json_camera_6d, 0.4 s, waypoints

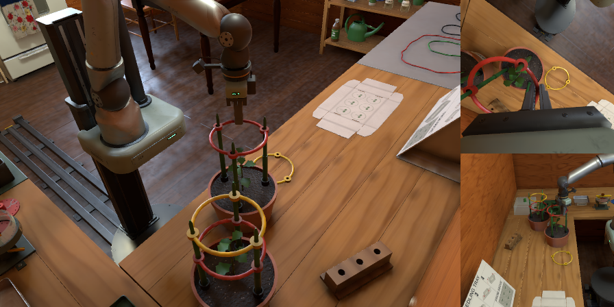R 22 -91 899, 6 75 66, 4 -66 75, 8. Base. Camera 815, -7 -75 -66
{"arm": {"position": [0.022, -0.091, 0.899], "rotation": [-0.997, 0.019, 0.076, 0.045, -0.663, 0.747], "gripper": 0.008}, "base": [0.000, 0.000, 0.000]}

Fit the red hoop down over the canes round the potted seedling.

{"arm": {"position": [0.023, -0.087, 0.902], "rotation": [-0.997, 0.019, 0.077, 0.045, -0.662, 0.748], "gripper": 0.000}, "base": [0.000, 0.000, 0.000]}
